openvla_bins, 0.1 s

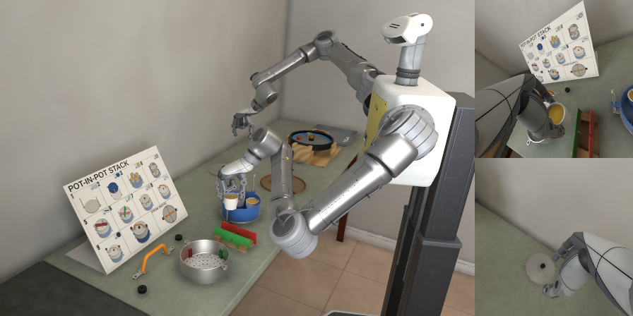R 22 -106 1812, -3 92 38, -84 -23 48, 36, tips 13 15 134, 17 87 136, 7 47 80, -11 43 72. L -25 129 1338, -4 92 38, 99 -1 13, 30, tips 13 -17 134, 16 -78 136, 7 -48 67, -11 -46 60. Base. Camera 822, 4 -92 -39

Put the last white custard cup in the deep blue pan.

128 128 128 128 128 128 88 128 128 128 128 128 128 128 128 128 128 128 128 134 120 144 128 125 127 36 128 129 128 128 128 128 128 128 128 128 128 128 128 128 128
